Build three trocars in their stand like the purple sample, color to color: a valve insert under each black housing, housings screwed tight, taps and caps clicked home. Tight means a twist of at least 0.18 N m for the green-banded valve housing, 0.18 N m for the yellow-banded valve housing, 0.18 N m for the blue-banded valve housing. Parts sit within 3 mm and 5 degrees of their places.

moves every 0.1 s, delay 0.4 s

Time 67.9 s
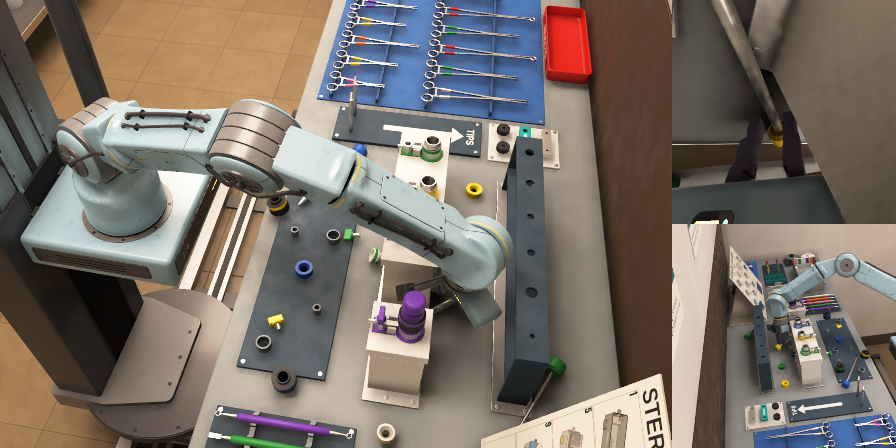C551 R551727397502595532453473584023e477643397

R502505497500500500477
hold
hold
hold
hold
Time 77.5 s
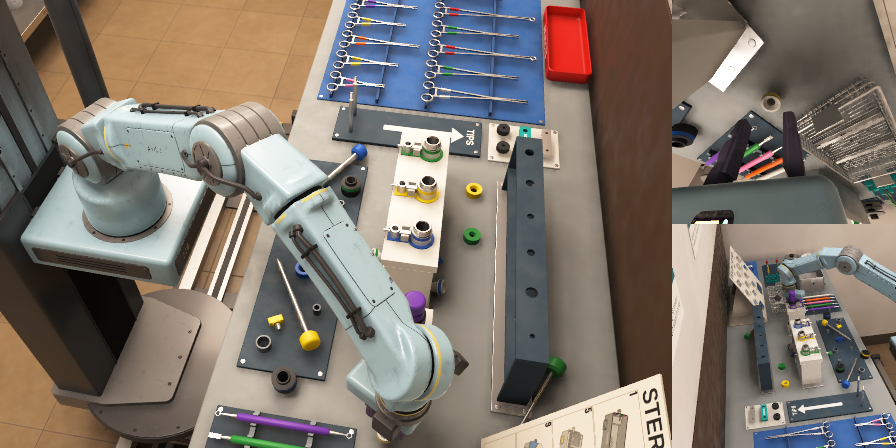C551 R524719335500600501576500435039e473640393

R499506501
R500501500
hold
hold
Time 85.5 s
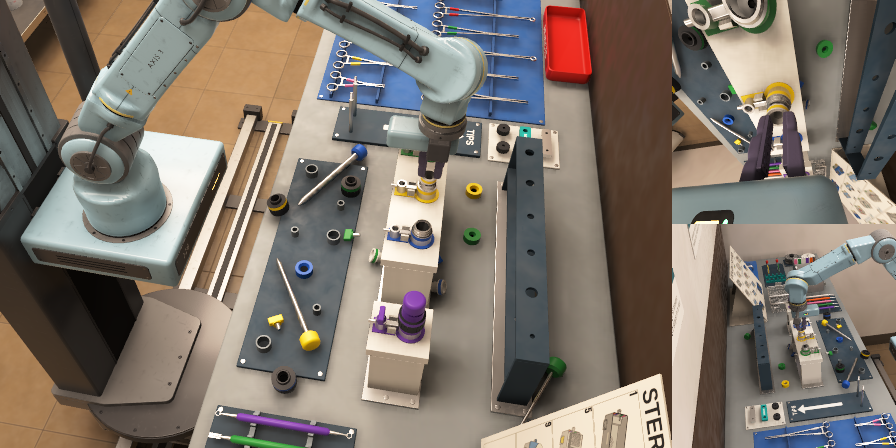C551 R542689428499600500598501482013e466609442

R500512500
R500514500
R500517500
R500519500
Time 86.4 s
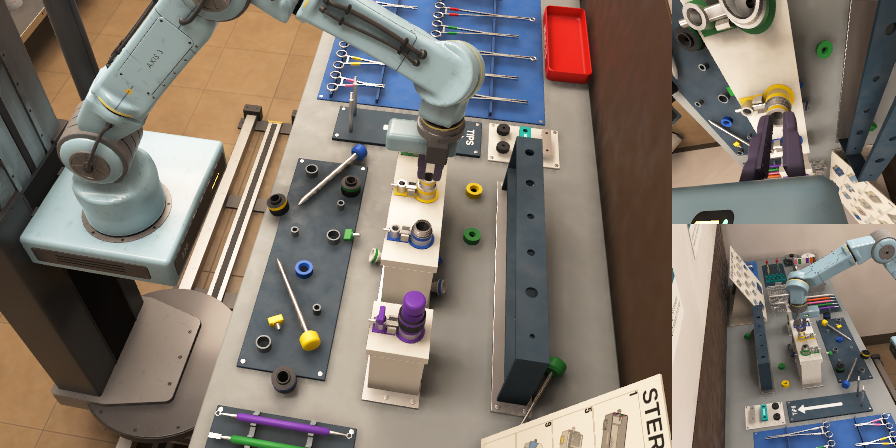C551 R541690428500600500598500482013e466609442

hold
hold
R499493500
R499484500
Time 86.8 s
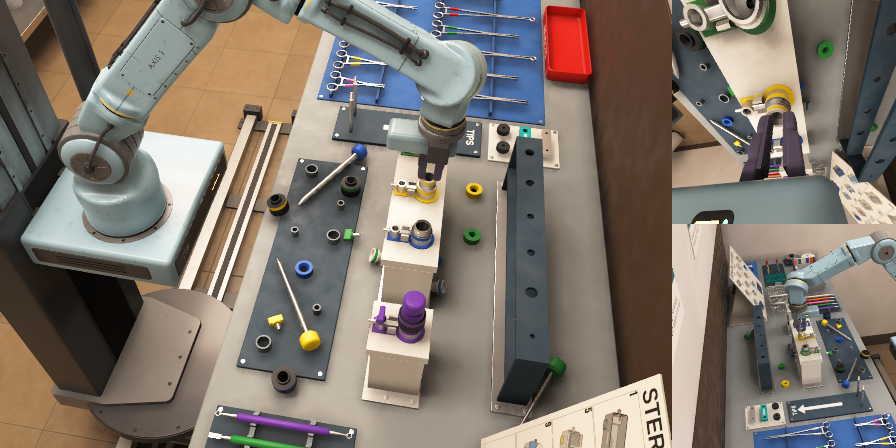C551 R542690428499600500598501482013e466610443

R500473500
R501467500
R500461500
R500456500
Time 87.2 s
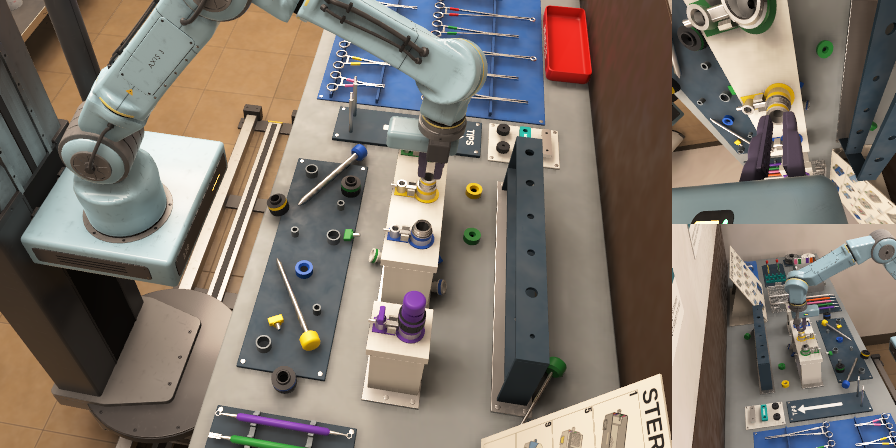C551 R541688428499600500598501482013e466609443

R500458500
R500463500
R500473500
R500483500
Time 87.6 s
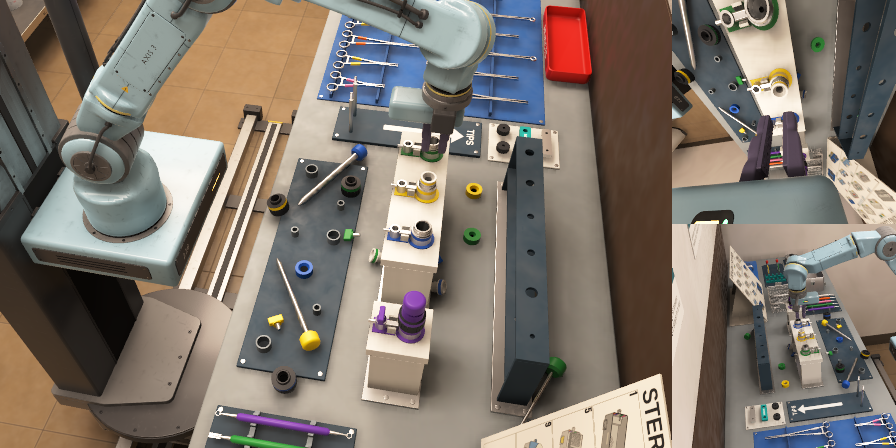C551 R542672428500600500598500482013e462607443

R500492500
hold
hold
hold
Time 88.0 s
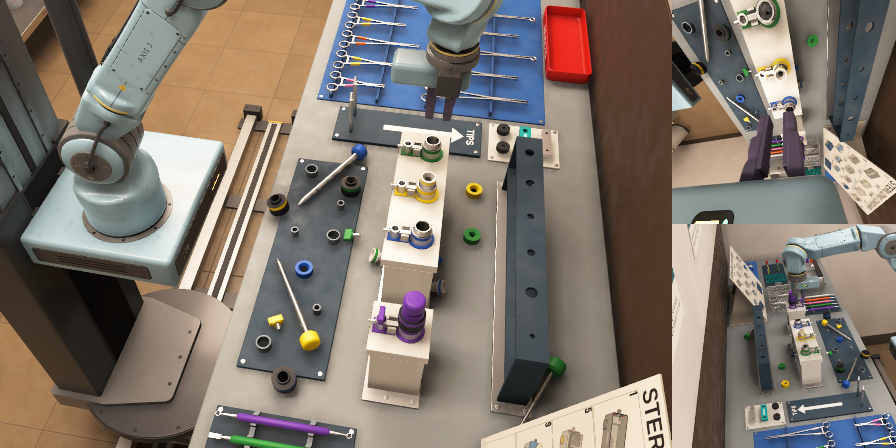C551 R542658428500600500598500482013e461606443

B500504500
B499516500
B499531500
B500543501
B499548501
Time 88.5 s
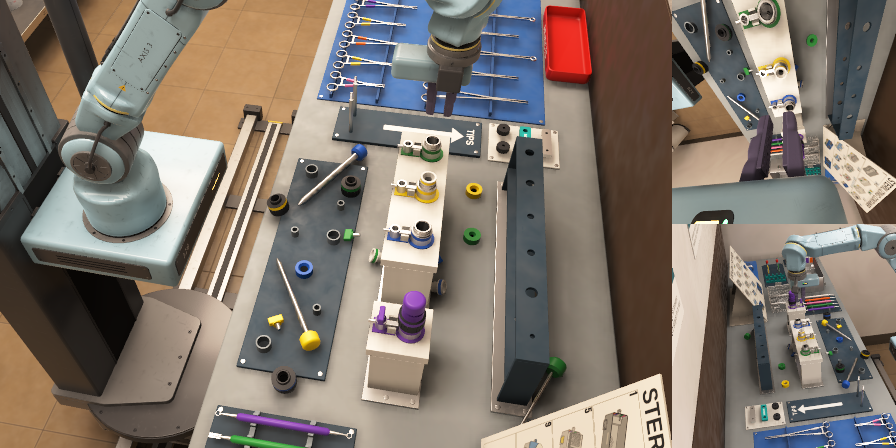C551 R542656428500600500598501482013e461606443

B499547501
B499538500
B499525500
hold
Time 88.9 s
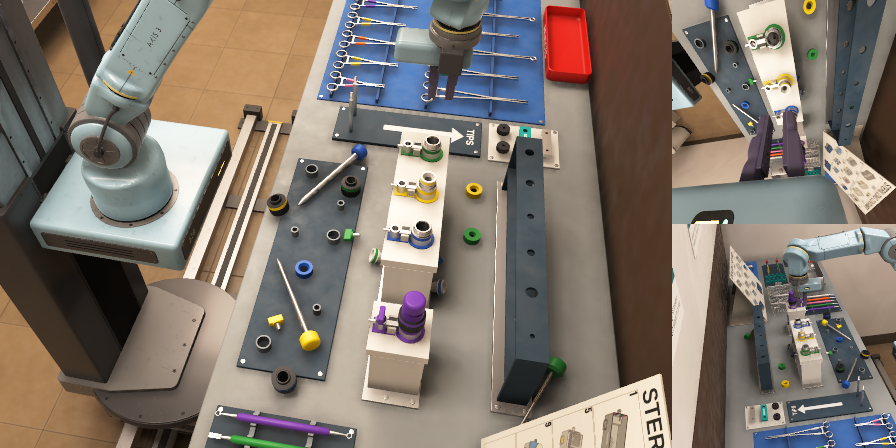C551 R544656440500600501598501483013e463606455

hold
hold
hold
hold
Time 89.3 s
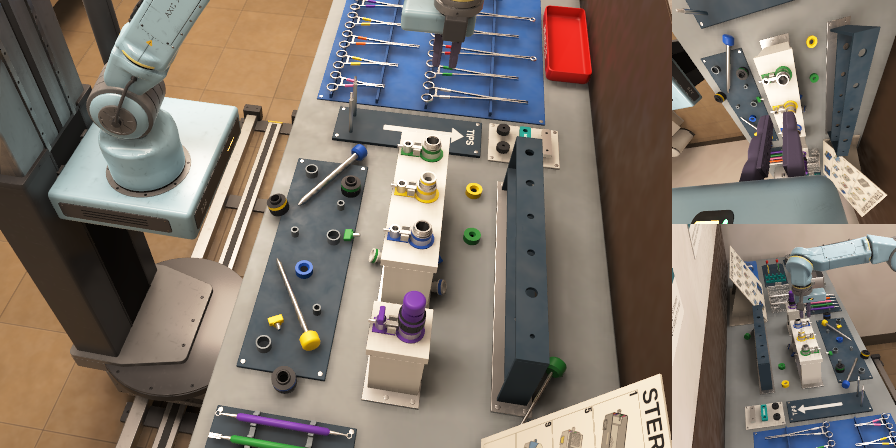C551 R546656457500600500598501483013e466606472

hold
R500501500
R500505500e500505500
R500512500e500513500
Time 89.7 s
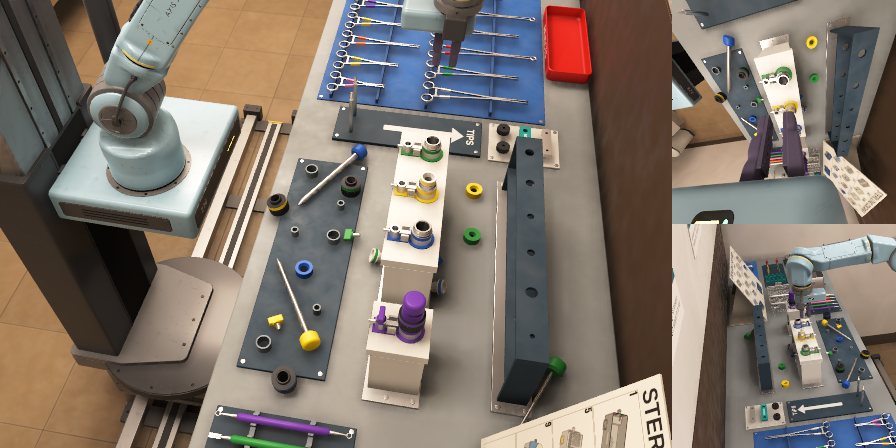C551 R546656457500600500598501483013e466606471

R500519500e500519500
R500524500e500521500
R500525500e500521500
R500524500e500521500
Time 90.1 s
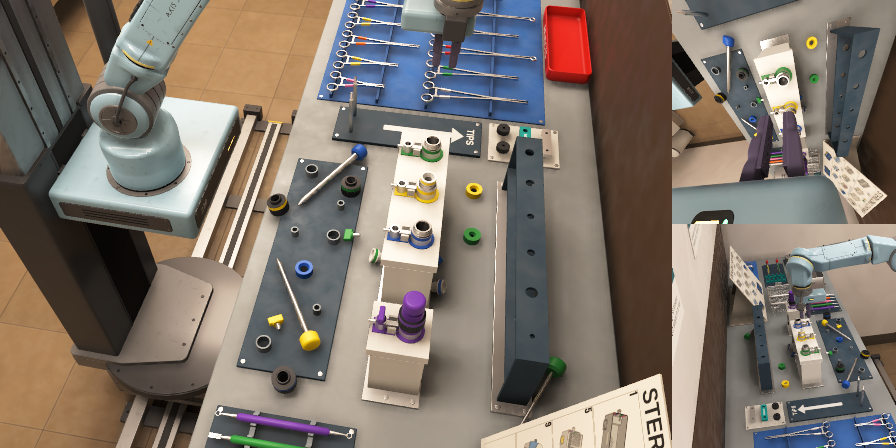C551 R546657457500600500598500483013e466606472

R500521500e500520500
R500519500e500519500
R500519500e500520500
R500520500e500521500
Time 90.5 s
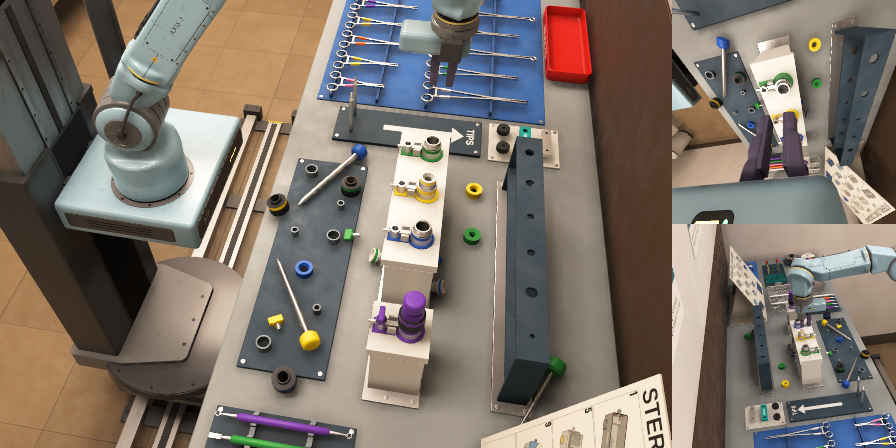C551 R546667457499600500598501483013e466615472

R500520500e500521500
R500519500e500520500
R500516500e500520500
R500509500e500515500
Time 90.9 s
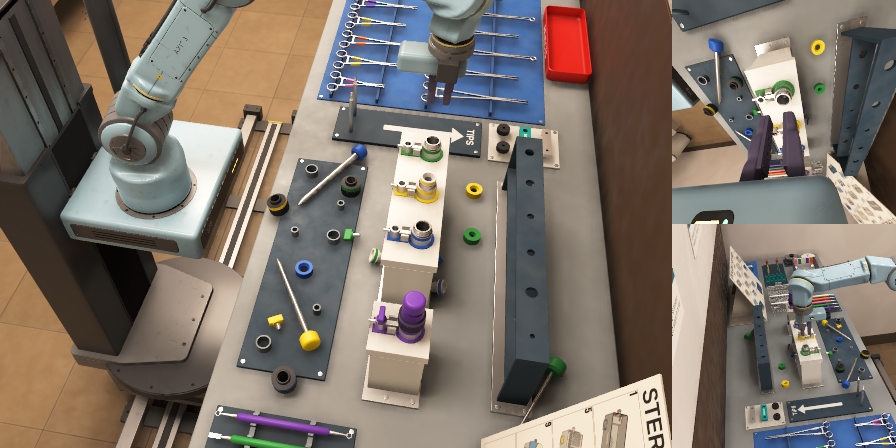C551 R546676457500600500598501483013e466624472

hold
hold
hold
hold
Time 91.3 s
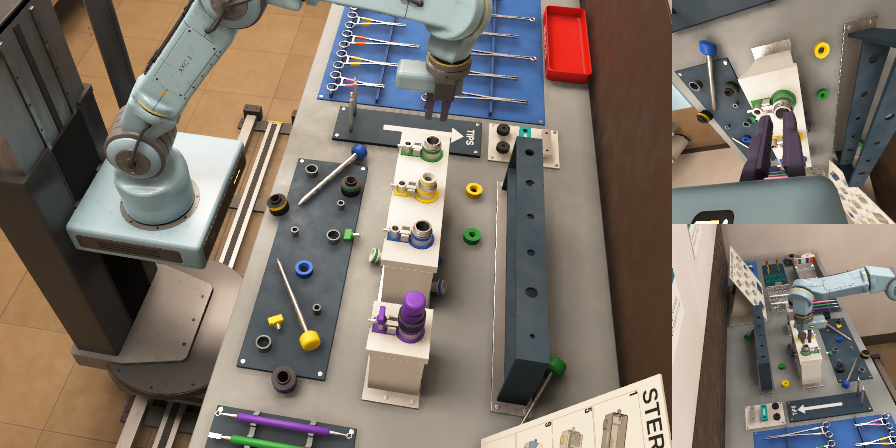C551 R546685457500600500598501483013e466633472

hold
R499495499501502498500
R497489497503504496500
R491487491506508492500
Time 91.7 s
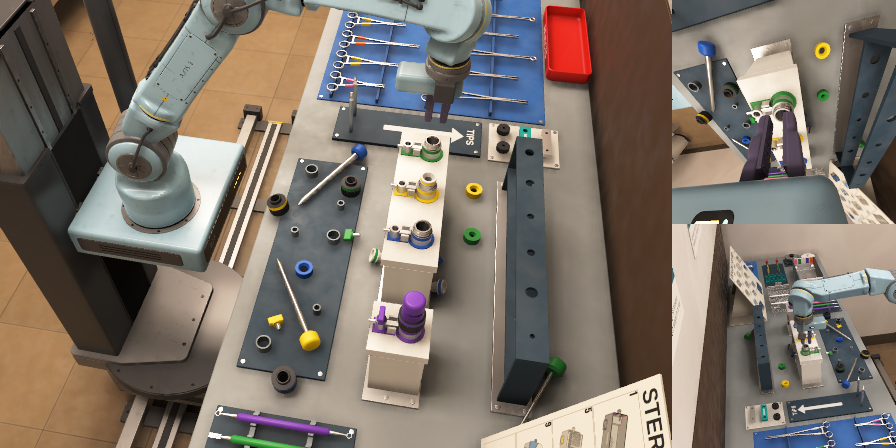C551 R546685457500600500598500483013e466634472

R486491484508511489500
R479496477512516486500
R475502474516520484500
R473509473518522483500
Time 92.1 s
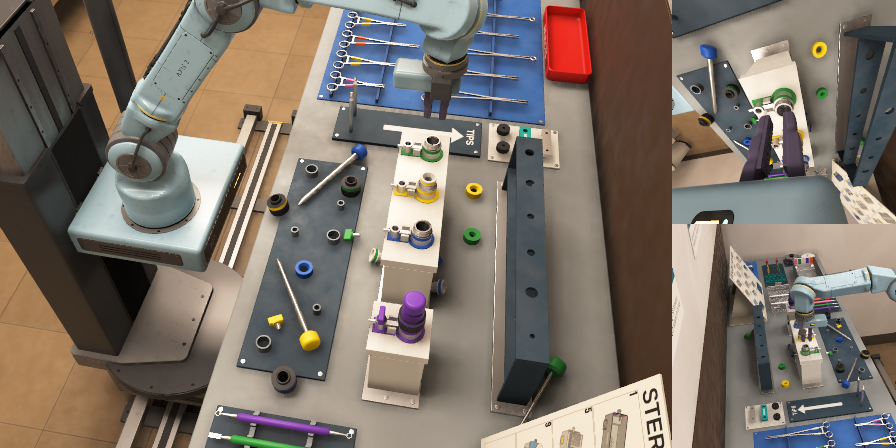C551 R545682456504600503598497478013e464633471

R473515474519523483500
R475520476520524484500
R475522477520525486500
R474525477519526488500
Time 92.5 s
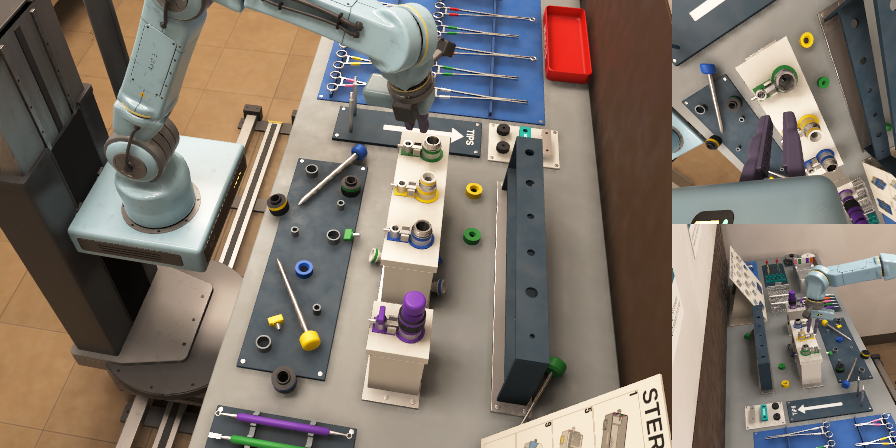C551 R536681445529594519586484451013e448625467

R475527478517525490526
R474530477516527491500
R475531477513527492500
R476533477510526493500
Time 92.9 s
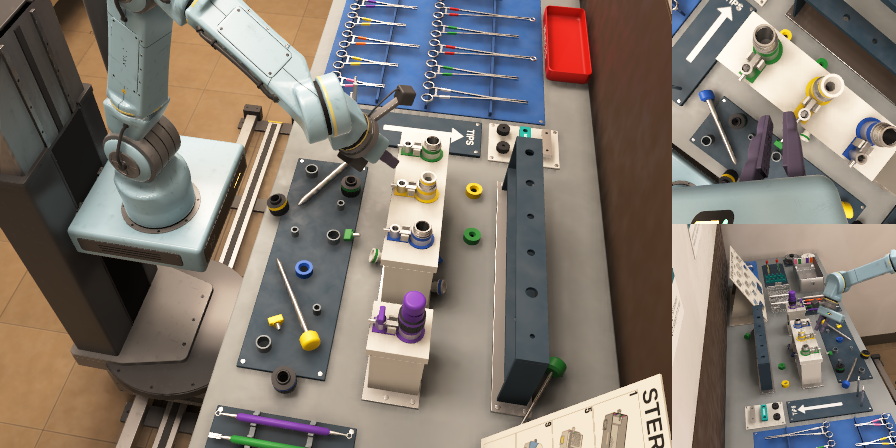C551 R525690434557577528557486419013e434621465

R479534476509524494500
R486535477507521494500
R493534480505518495500
R501528485504514496500
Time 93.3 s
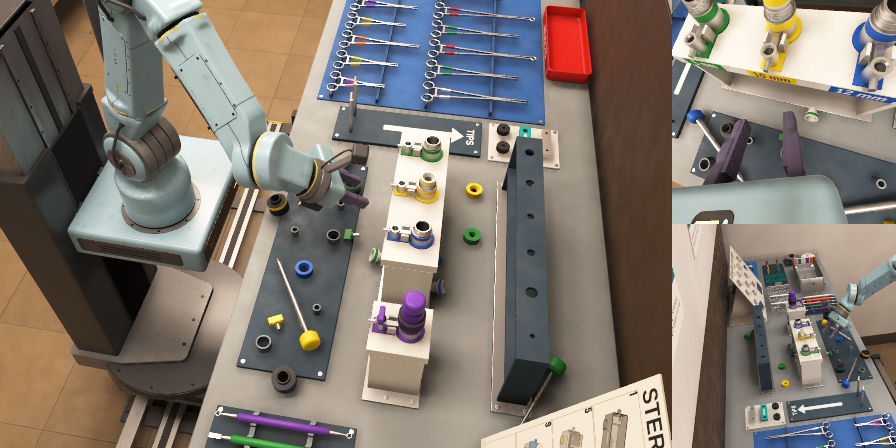C551 R513704424576563516520501402039e429620463

R507519490502510497500
R508511495501506498500
R505505499
R503501500
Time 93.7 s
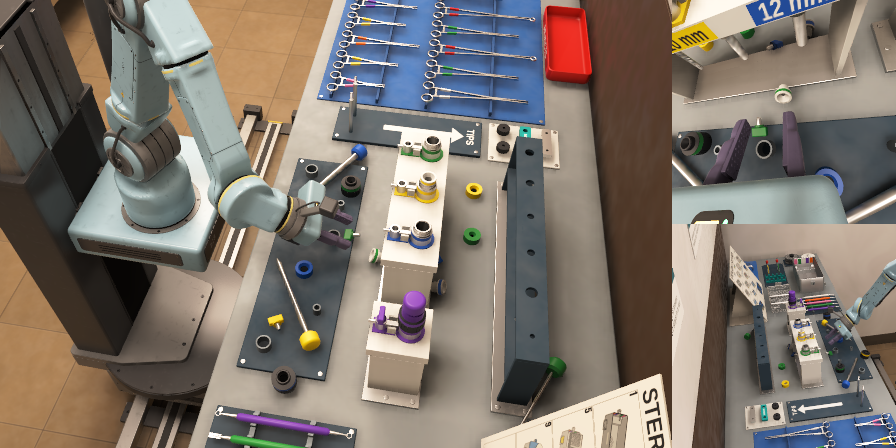C551 R508719415582556497490511401039e436623456

R502500500500500499500
hold
hold
R505503500
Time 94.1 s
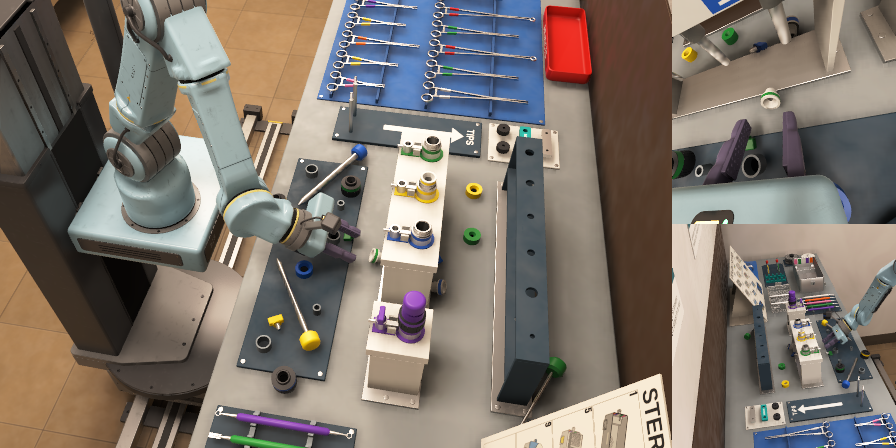C551 R511723413584554492483512402039e442626453

R510506499500500501500
R513508499
R512508499501500501500
R511507499
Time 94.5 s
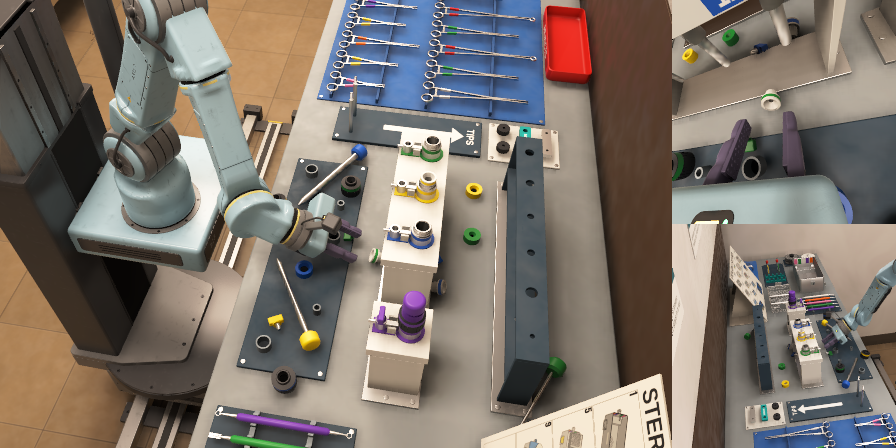C551 R511723413584554492483513402039e442626453

R510506499
hold
R502501500
hold
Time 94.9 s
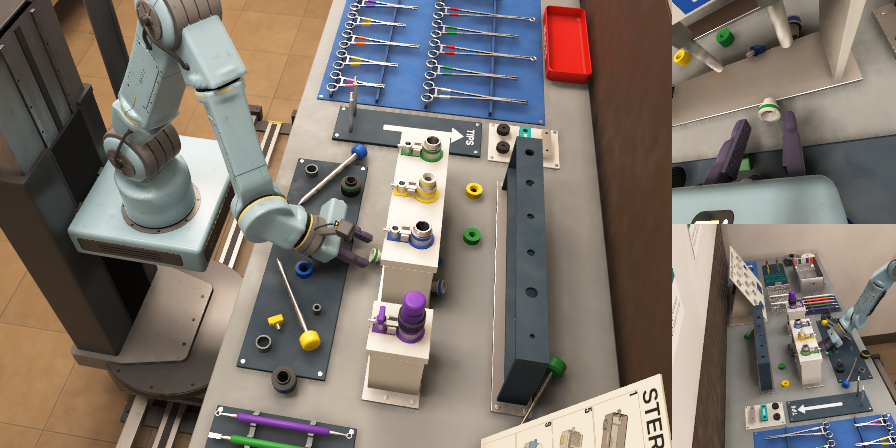C551 R517727412583555493483513402039e447628451

hold
R502501502
R503501503500500500461
R502501502
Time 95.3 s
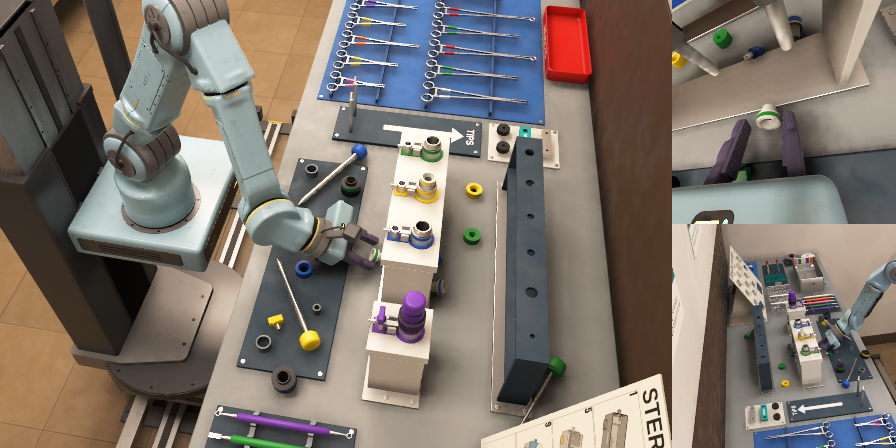C551 R519728412583555493483513402039e450629450

hold
hold
hold
hold
hold
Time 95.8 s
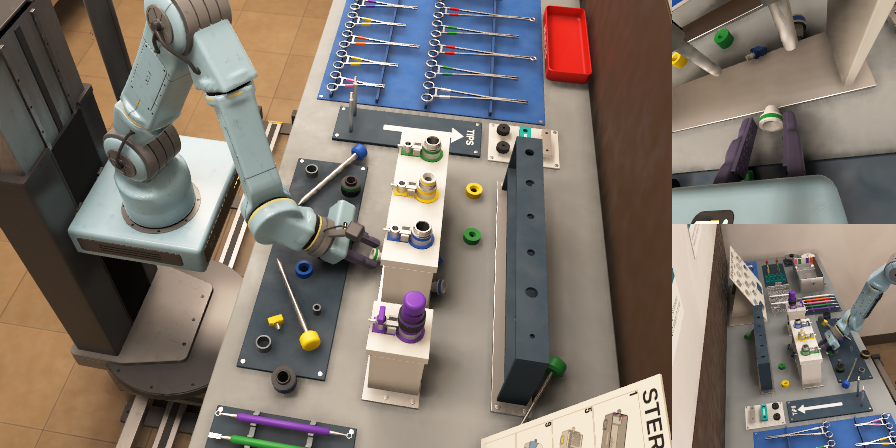C551 R519728413583555493483513402026e450630451

hold
R499497501
R496493501502500501500
R492484502506499503500
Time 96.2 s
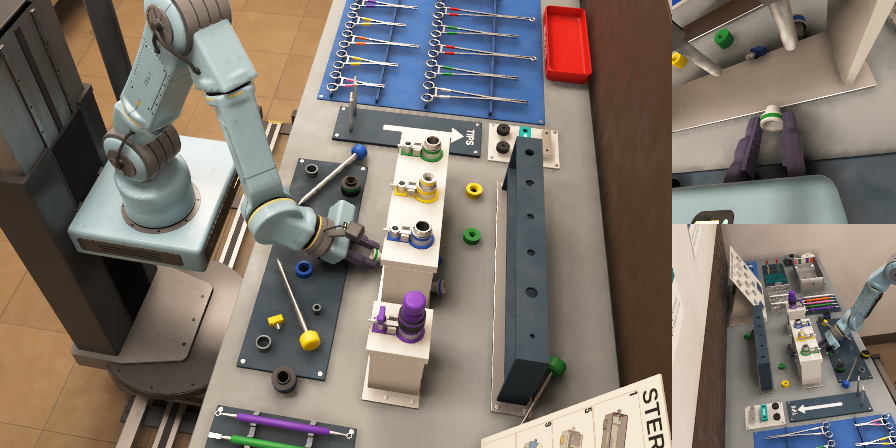C551 R519728413583555493483513402024e450630451

R490476503509498505500
R489472505511497506500
R491471505512497507500
R494472506512498508500
R497471507513498509500
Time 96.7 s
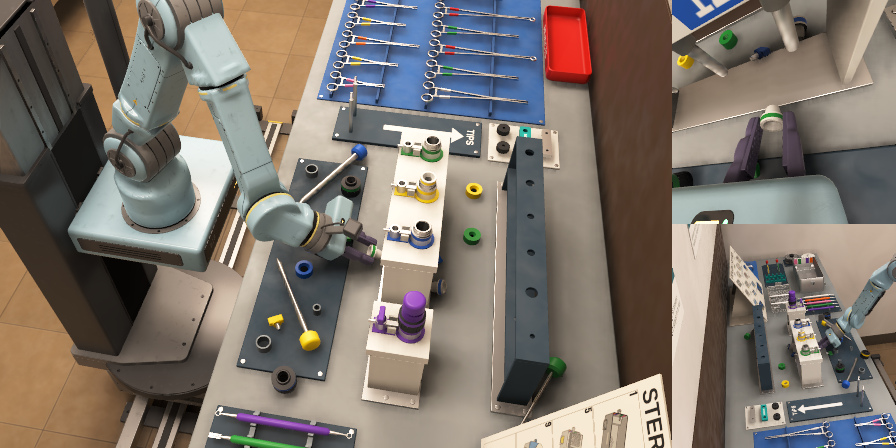C551 R518725414582557496483517403024e446627452

R502469509514498511500
R508468511514498514500e502499510
R514467513514498517500
R521468515512499520500
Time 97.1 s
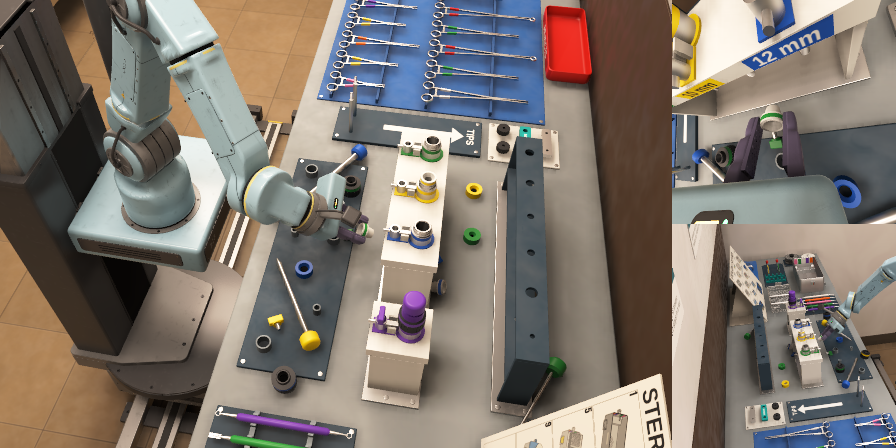C551 R514712416576565509484531406024e435623456

R526470517508500523500
R529472523504501527500
R529476526499502529500
R528482530494503529500
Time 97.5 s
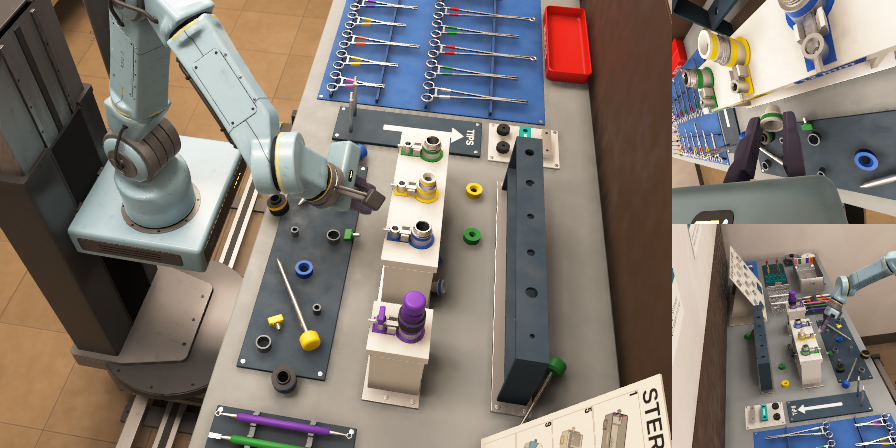C551 R517698421561575526479547414024e435622460

R527487533491503528500
R524492533490503524500
R520498529491502520500
R516506524493501516500
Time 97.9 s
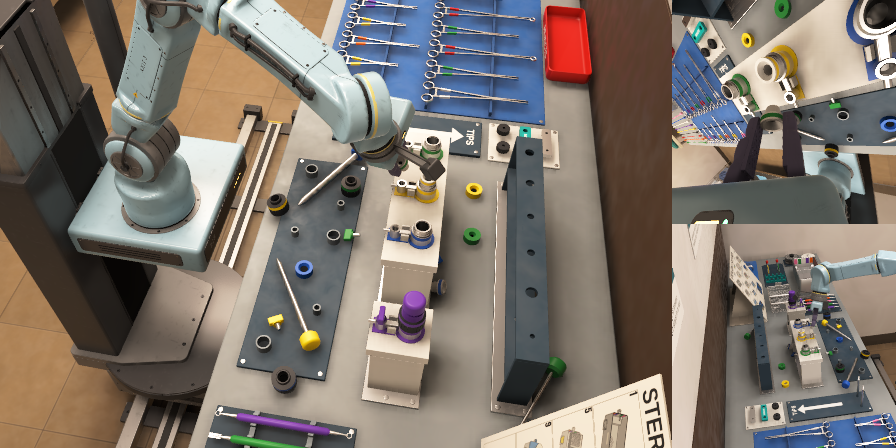C551 R529685430528591530461540417024e448626462

R512511517495501511500
R505509508497500506500
R501505502499500503500
R500503500
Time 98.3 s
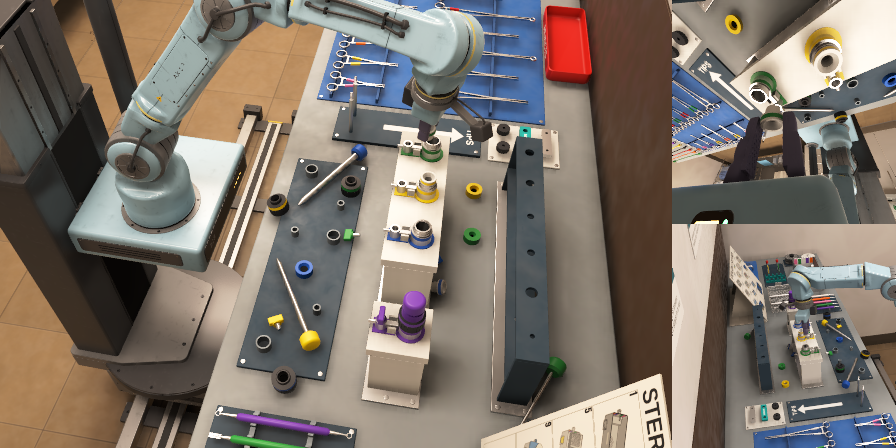C551 R540682444494598516448511416024e467636467

hold
hold
hold
R499503500500500501500
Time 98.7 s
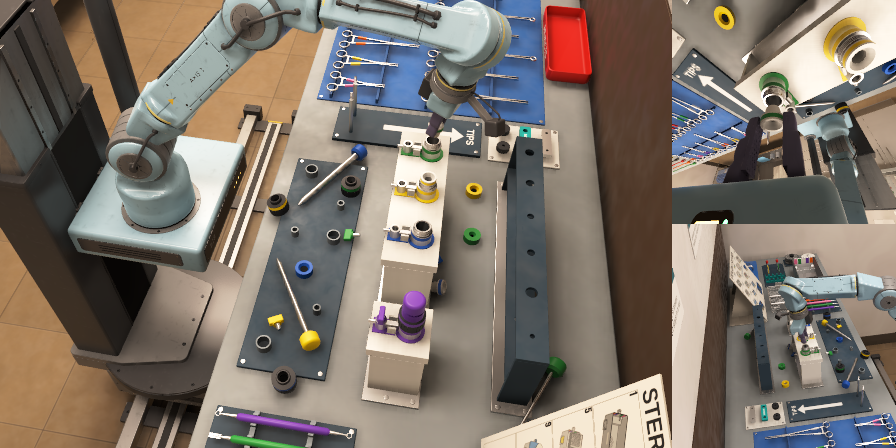C551 R543685449482598511446500416024e474641470

R498506500
R499508500
R500509500
R500509500
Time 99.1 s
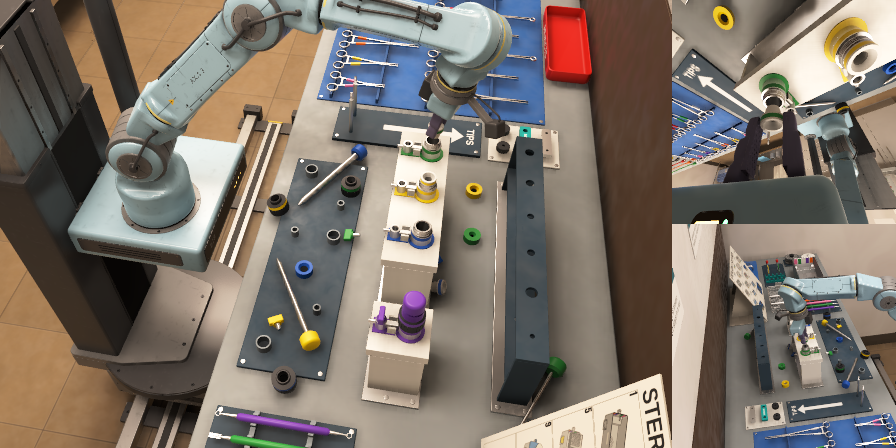C551 R543686449482598511446500416024e474641470

R500508500
R500505500
R500504500
R500505500
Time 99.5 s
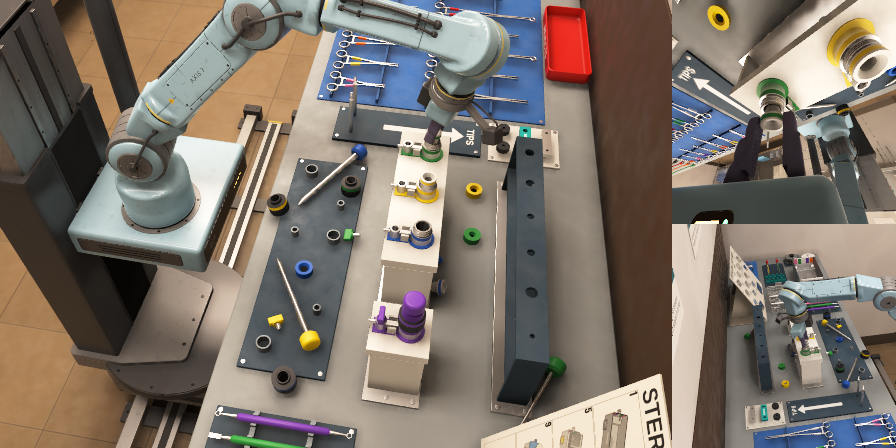C551 R542690449481598511446499416024e474641470

hold
hold
R500502500
R500500500500500501510
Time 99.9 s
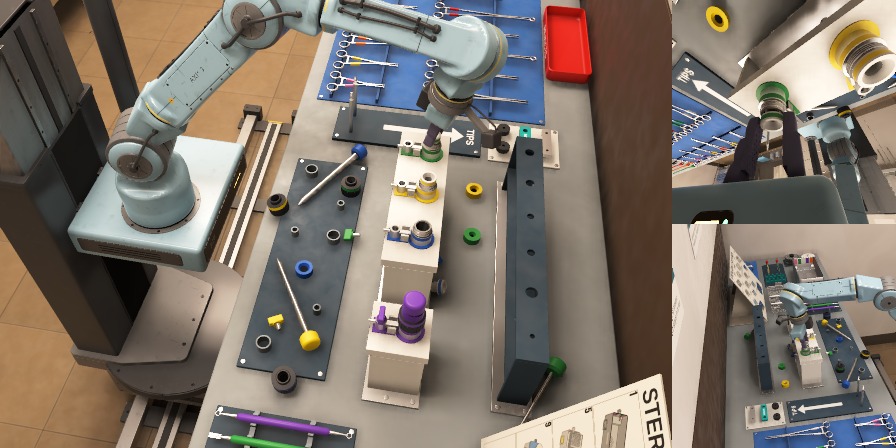C551 R542691449482598511446500416024e474641470

R499500500500500501508
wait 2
R500499500
R500493499
R500489499
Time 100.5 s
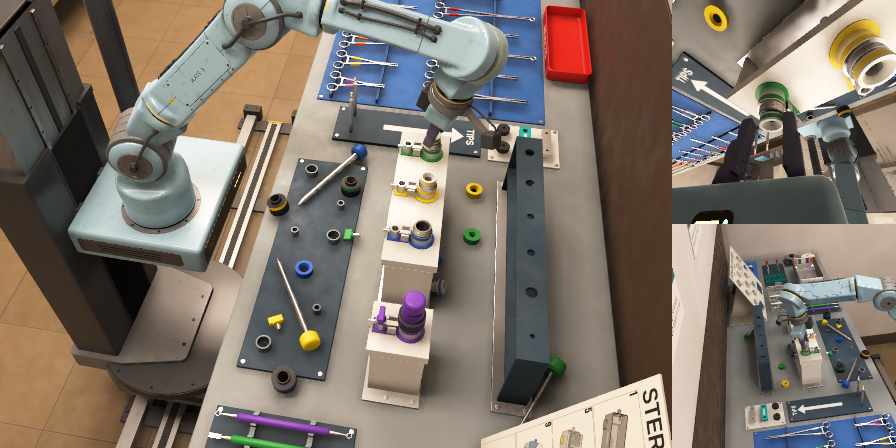C551 R542691449481597511446499416032e474641470

R500492502
R502498507
hold
hold
R499500500500500500480
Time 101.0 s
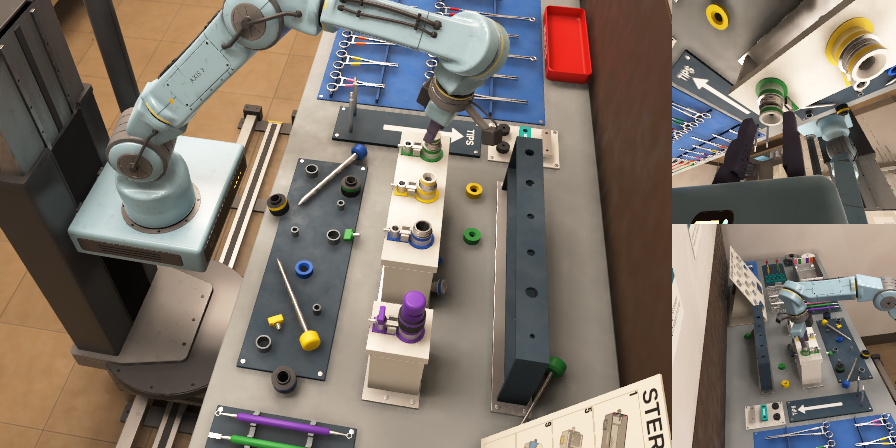C551 R542688449481598511446499416032e474641470

hold
R500500500
hold
hold
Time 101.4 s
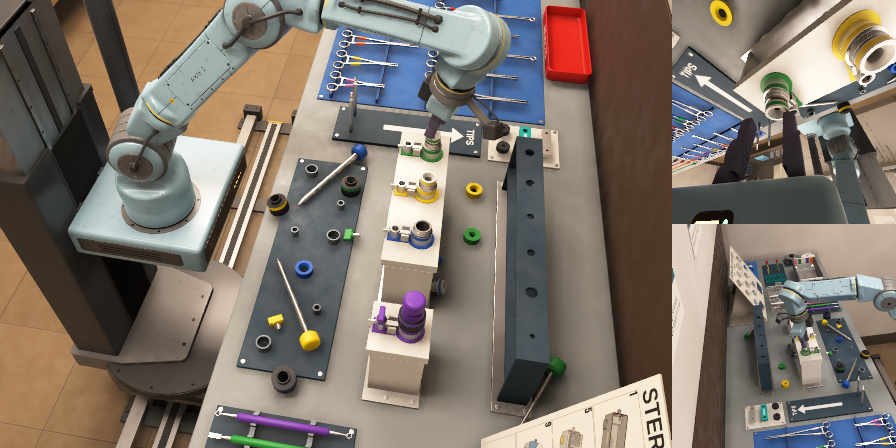C551 R542688451481598511446499416032e474641471

hold
R500502500
R500504500
R500505500
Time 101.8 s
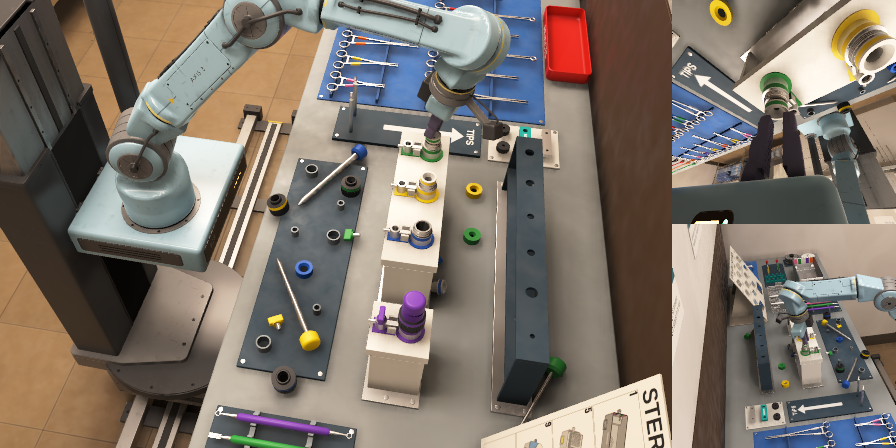C551 R542688451481598511446499416012e474641471

R500506500
R500509500
R500511500
R500512501
R499513501
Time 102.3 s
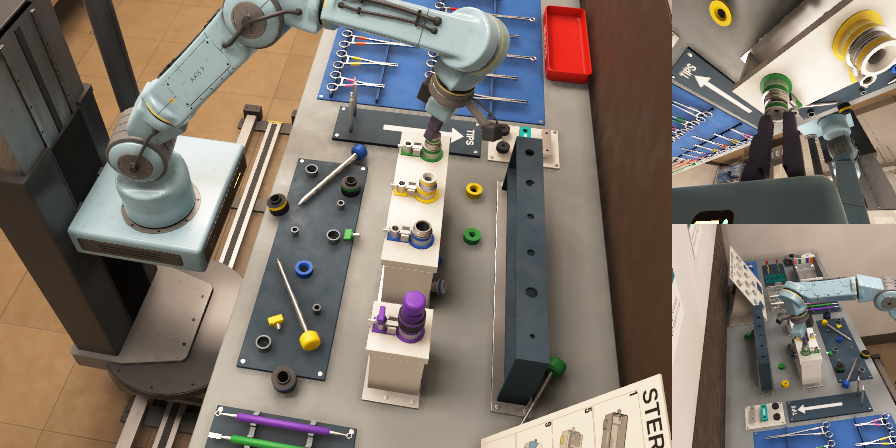C551 R542689451481598511446500416012e474641471

R499515501
R499517501
R500519500
R500522500
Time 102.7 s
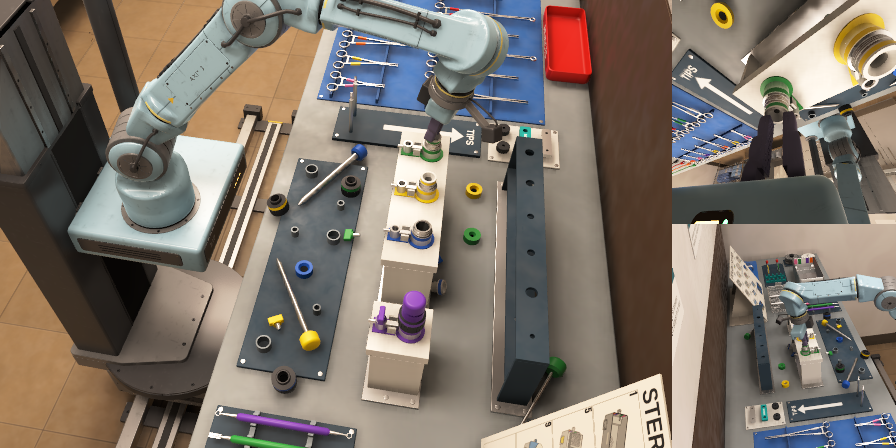C551 R542689451482598511446500416012e474641471

R501501500500500501500
R501501500500500502500
hold
hold
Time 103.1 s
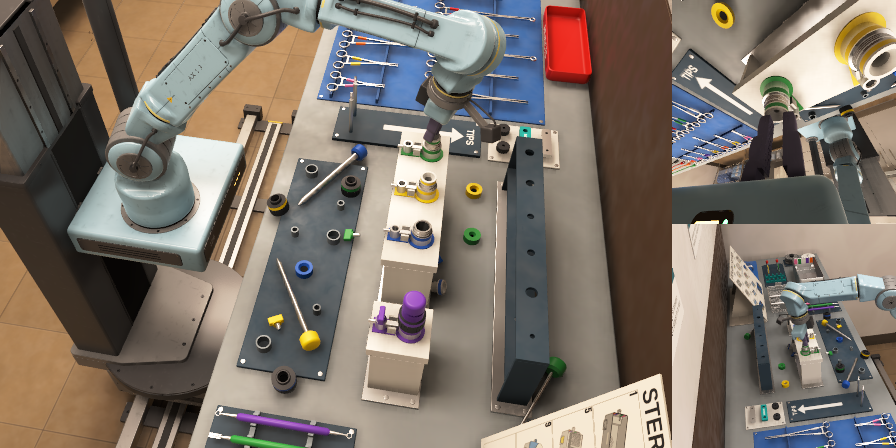C551 R542690451483598511446501416012e473640471

hold
hold
R499498500501495501500
R498493500501490500500
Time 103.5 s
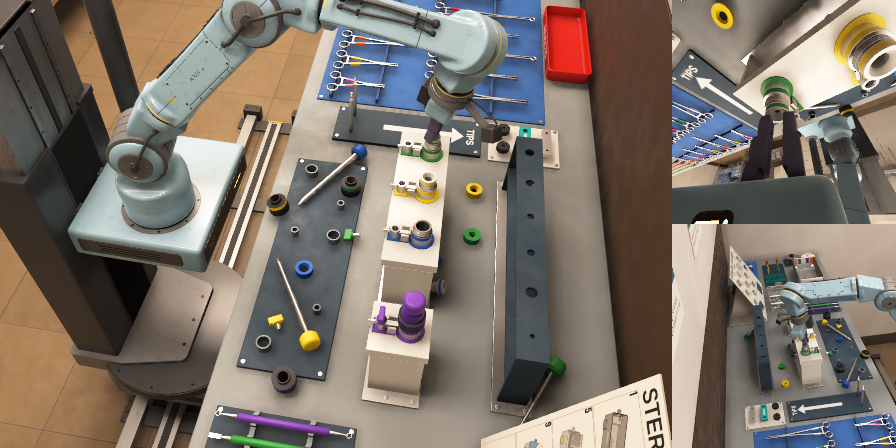C551 R542690451483598511446500416012e473641471

R494488501502482498500
R488486503503474496500
R483490505503467495500
R479495506503462495500
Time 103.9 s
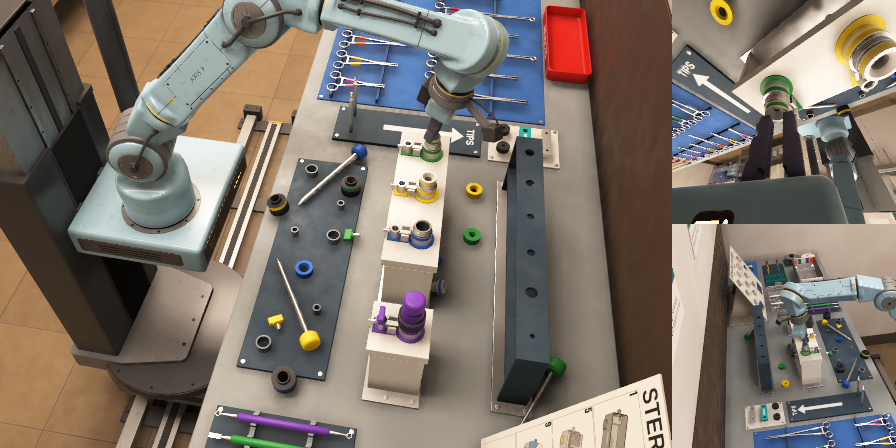C551 R542689451481598511451501413012e474641471

R479500506504459495500
R480504506504458496500
R482507506503459496500
R483508506503459496500
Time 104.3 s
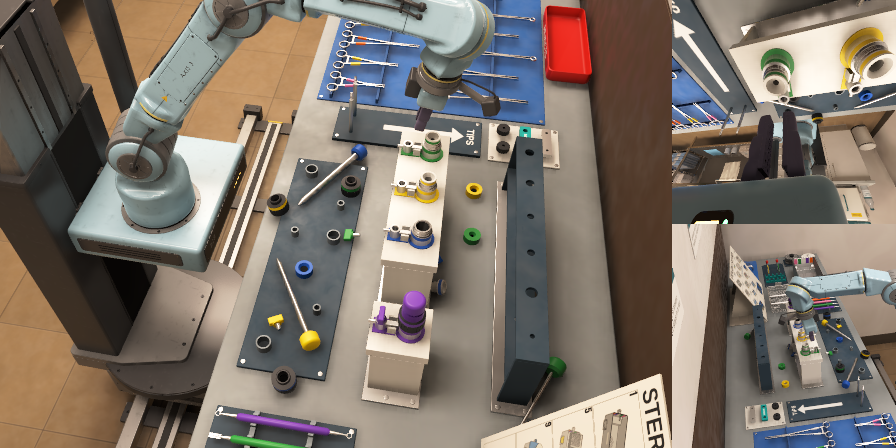C551 R536684452483598508491506401012e467636471

R484509505503459497500
R486511505503458497500
R487512505503458497500
R487513505503458497537
